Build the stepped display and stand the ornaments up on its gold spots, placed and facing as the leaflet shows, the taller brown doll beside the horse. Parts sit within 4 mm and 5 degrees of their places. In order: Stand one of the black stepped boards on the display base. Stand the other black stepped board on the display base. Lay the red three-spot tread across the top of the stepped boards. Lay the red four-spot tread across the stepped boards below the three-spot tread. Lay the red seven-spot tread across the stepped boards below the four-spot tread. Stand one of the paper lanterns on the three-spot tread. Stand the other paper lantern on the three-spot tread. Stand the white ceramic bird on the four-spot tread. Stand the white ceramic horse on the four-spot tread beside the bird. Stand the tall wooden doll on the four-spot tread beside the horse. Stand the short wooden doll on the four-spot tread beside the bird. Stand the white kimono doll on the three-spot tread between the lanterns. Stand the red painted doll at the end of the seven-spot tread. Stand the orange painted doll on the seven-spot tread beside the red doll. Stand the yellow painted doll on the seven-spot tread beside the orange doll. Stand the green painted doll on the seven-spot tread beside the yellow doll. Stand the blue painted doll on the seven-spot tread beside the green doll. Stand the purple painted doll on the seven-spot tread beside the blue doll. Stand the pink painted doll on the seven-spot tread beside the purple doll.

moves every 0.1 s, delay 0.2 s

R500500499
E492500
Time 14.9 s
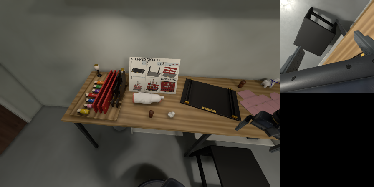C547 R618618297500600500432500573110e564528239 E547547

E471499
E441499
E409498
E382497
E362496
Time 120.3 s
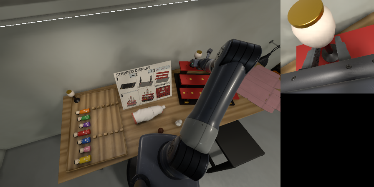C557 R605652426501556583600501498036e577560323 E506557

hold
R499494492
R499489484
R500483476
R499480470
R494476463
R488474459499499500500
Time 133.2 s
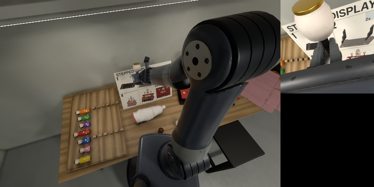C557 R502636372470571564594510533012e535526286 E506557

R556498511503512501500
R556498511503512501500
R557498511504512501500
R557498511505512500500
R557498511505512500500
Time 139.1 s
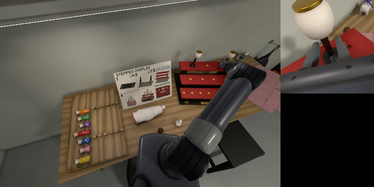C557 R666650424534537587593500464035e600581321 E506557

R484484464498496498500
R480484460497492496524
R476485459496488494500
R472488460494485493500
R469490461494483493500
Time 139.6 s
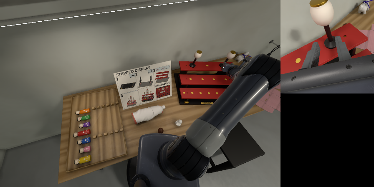C557 R658643406528538588596495471041e597561309 E506557

R466492462494483494500
R465494464494483495500
R465496465494483495500
R465498467494482495500
R466500470494482495500
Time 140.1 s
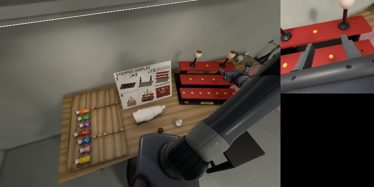C557 R641638385507545589598482502059e592548297 E506557

R467502472494482495500
R469502473494483495500
R472503476494483494500
R473505478494483494500
R476506479494483495500
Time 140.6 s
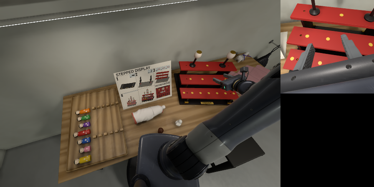C557 R625638371487554583592475531059e589542291 E506557

R477506479494483494500
R478506481494483494500
R478505482495483494500
R479506482495483494500
R479506482494483494500
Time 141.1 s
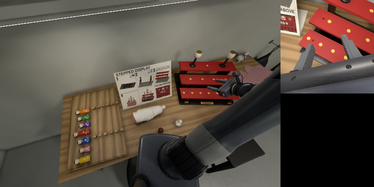C557 R611642359468566568571470563059e585538288 E506557

R479506482494484494500
R479505482495484495500
R479506482495483495500
R480506482495483495500
R480507482495483495500
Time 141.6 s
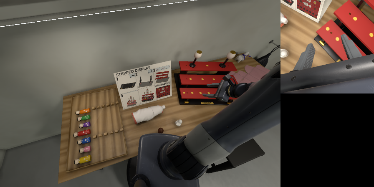C557 R601645350458575551547470583059e582536287 E506557

R481507482495483495500
R482508482495484494500
R482510482495483494500
R484512482495483495500
R485514482494484495500
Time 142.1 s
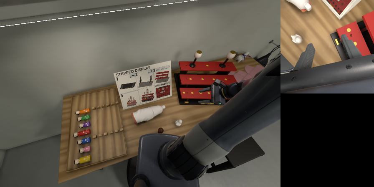C557 R590649340453583529515475596059e577534288 E506557

R486516482494484495500
R487518483495483495500
R488522484495483495500
R489525486495484494500
R489528486495484494500
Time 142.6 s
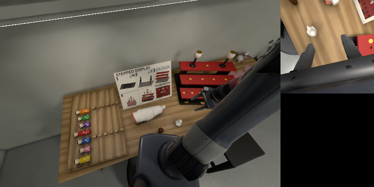C557 R582657331456590506482485597059e575535292 E506557

R490530487495484495500
R490534487496483495500
R490534488497485495500
R490533489498489497500
R491529492499494498500
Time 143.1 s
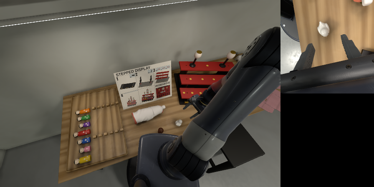C557 R576673323467593485452497588059e576542304 E506557

R493522494
R495514496
R498507498
hold
hold
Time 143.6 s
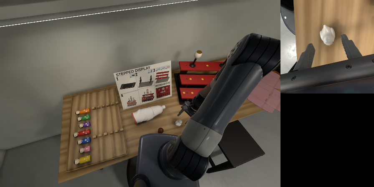C557 R572688319473594480442501582059e578550314 E506557

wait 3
R501500500
hold
hold
R500500499
hold
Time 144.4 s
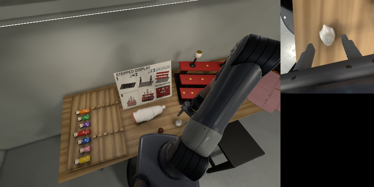C557 R572688319473594480442501582059e578551314 E506557

R500501499
R498506499
R497512498
R495518496
R494522495
R494521495
R495517496
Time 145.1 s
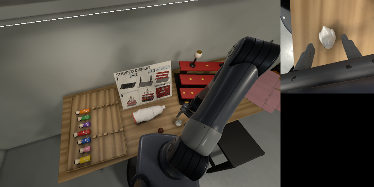C557 R571695318473594480442501582059e581557319 E506557

R496513497
R497510498
R499505498
hold
hold
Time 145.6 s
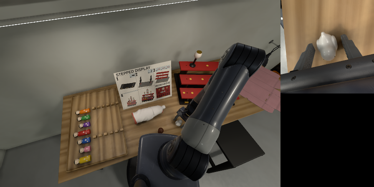C557 R569703317473594480442501582059e582563323 E506557

R499499500500500500460
R499499500500500500460
R500500499500500500460
R500500499500500500460
R500500500500500500460
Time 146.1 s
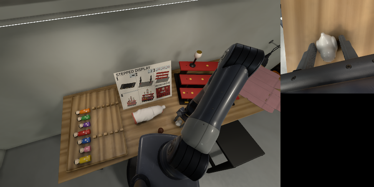C557 R568703316473594480442501582046e582563323 E506557

R500499500500500500490
R500499499500500500490
R500500499500500500490
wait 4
R500492500
R500483500
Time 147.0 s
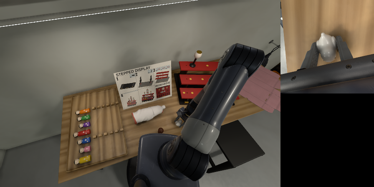C557 R568703316473594480442501582039e582563323 E506557

R500476500500503500500
R501472501499506501500
R503467504499510501500
R504464507499514500500
R506464511499516500500
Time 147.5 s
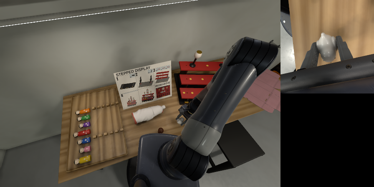C557 R569692317471594481448501585039e580555317 E506557

R509466515499518501500
R512468518499519501500
R515470521500519500500
R519473525500519499500
R522476528500518499500
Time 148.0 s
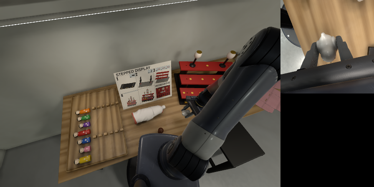C557 R574673325466593490478502598039e575541304 E506557

R524477530500518499500
R527477532500519498500
R529478533500519498500
R530479535501519498500
R531481535501518499500
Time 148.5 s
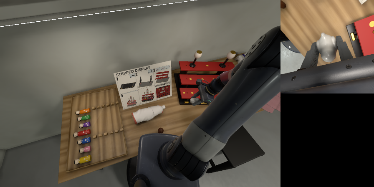C557 R587660342467594502514503599039e574538299 E506557

R533481535501518499500
R535481535501519498500
R534482534501519498500
R534483533501518499500
R534484533501518499500
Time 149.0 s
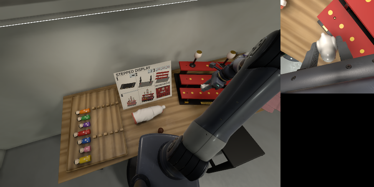C557 R605649361472595514548501588039e578541301 E506557

R534486532501519499500
R533489530501519499500
R533491529501519499500
R531494527501519499500
R530497525501519499500
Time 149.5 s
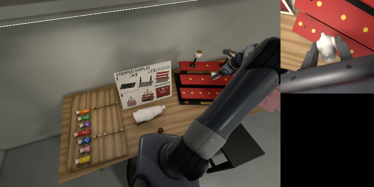C557 R625641381481595524578500563039e586551308 E506557

R527501523502518500500
R525506521502519500500
R522512519501519500500
R519518517501519500500
R516523514501518501500
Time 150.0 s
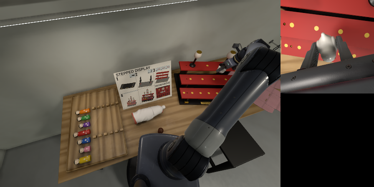C557 R639643393490595531594499535039e591560313 E506557

R513529510501517501500
R510534507501516501500
R505533504501512500500
R502530501500507500500
R500523499500503500500
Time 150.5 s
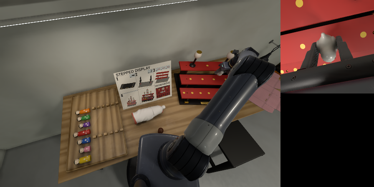C557 R646658399498594534600501503039e596572319 E506557

R500516499
R499507499
hold
hold
hold
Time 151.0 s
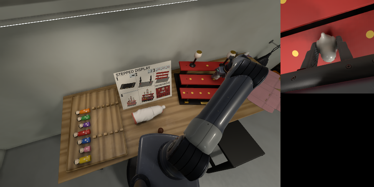C557 R647668400499594534600501499039e597577321 E506557

hold
hold
hold
R499498498
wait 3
R499503499
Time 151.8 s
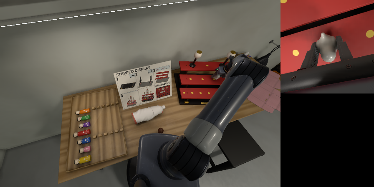C557 R646668399500594534600501499039e597577321 E506557

R499506500501500500500
R499508500
R499507499
hold
hold
R499500499500501501520
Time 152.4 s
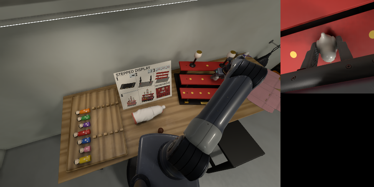C557 R646671400499594535600501499039e597579321 E506557

hold
R500499499500500500500
hold
hold
hold
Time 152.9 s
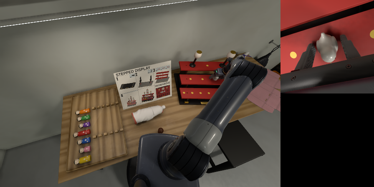C557 R646671400499594535600502498059e598579321 E506557

R499492497
R499483493
R500475489
R498471486
R492473481
R485478474
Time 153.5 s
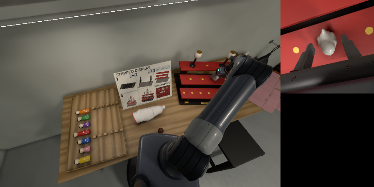C557 R646665397499594535600501498059e597573319 E506557

R478485465
R473490459
R470493456
R469493456
R468493456
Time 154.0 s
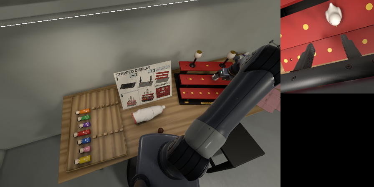C557 R636655379500594535600501498059e588550306 E506557

R469494456
R470494457
R471494459
R474495464
R480496471
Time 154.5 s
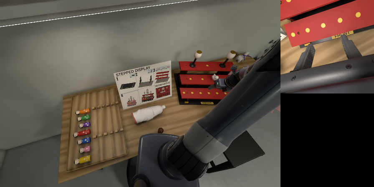C557 R621652358500594535600501498059e579538294 E506557

R486497479
R490498486
R495499493
hold
hold
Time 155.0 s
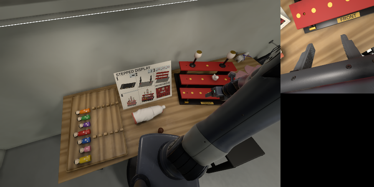C557 R611650343499594535600501498059e571531285 E506557

hold
hold
hold
R500500501
hold
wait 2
